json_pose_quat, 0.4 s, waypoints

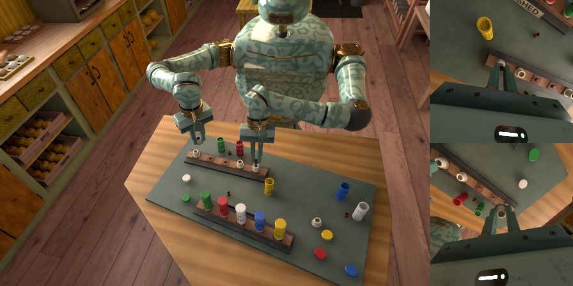R 553 -206 177, -1 0 -100, 72 -69 0, 20. L 531 -15 95, 34 4 -94, 11 -99 0, 10. Base. Camera 1092 89 808, -62 -27 -74, -29 95 -11
{"right": {"position": [0.553, -0.206, 0.177], "rotation": [0.000, 0.920, 0.391, -0.003], "gripper": 0.020}, "left": {"position": [0.531, -0.015, 0.095], "rotation": [0.012, -0.983, -0.054, -0.175], "gripper": 0.010}, "base": [0.000, 0.000, 0.000]}

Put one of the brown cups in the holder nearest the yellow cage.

{"right": {"rotation": [0.000, 0.921, 0.390, -0.003], "gripper": 0.015}, "left": {"position": [0.529, -0.017, 0.093], "rotation": [0.011, -0.983, -0.054, -0.175], "gripper": 0.008}}
